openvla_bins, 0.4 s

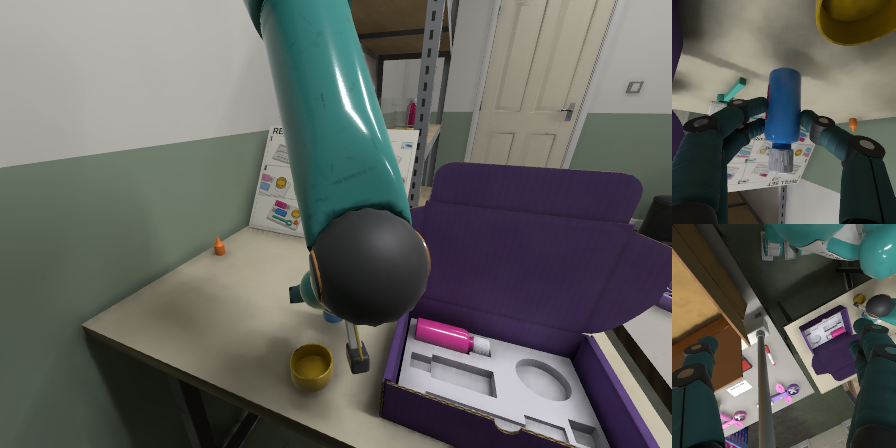R 220 -76 -191, -12 84 53, -69 -45 57, 126, tips 0 -75 146, 12 74 147, -12 74 147. L -4 98 394, -10 31 95, -99 9 -14, 28, tips 0 23 145, 12 -22 146, -12 -23 146. Base. Head 46 24. Camera 323, 0 -91 -40

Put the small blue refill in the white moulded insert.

128 128 128 128 128 128 255 128 128 128 128 128 128 128 128 128 134 88 100 89 117 85 27 128 128 128 128 128 128 128 128 128 128 128 128 128 128
